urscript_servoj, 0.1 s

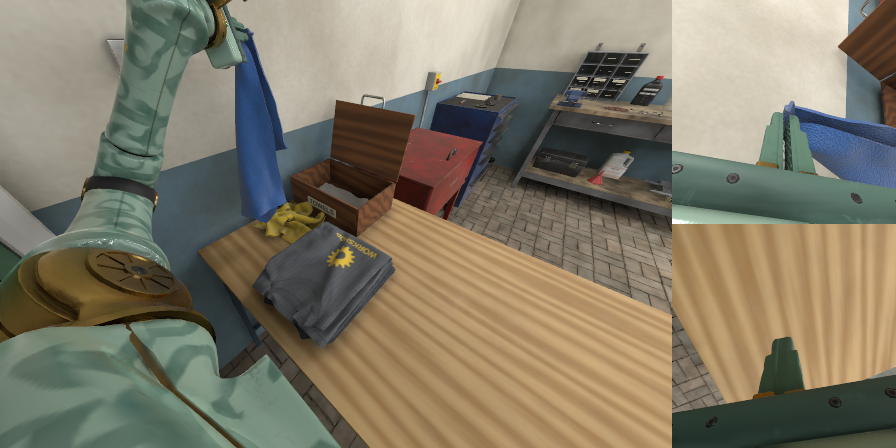R joints 63 73 -66 142 96 -103 10, 358 -274 975, 26 2 -96, 96 -1 26, 0. L joints 40 75 20 119 65 -106 -6, 431 588 1395, 78 62 -9, 8 -25 -96, 4. Torso joints 344. Base. Head 42 40. Camera 127 57 1391, 57 51 -64, 67 -74 0
servoj([1.1050, 1.2751, -1.1543, 2.4859, 1.6830, -1.7982, 0.1713]) # right
rq_move(255) # right
servoj([0.6923, 1.3119, 0.3510, 2.0744, 1.1277, -1.8455, -0.0987]) # left
rq_move(245) # left
set_torso([0.344])
set_base([0.000, 0.000, 0.0000])
set_head([0.7341, 0.6978])

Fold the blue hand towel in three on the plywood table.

servoj([0.6924, 1.3133, 0.3504, 2.0745, 1.1283, -1.8452, -0.1006]) # left
rq_move(249) # left
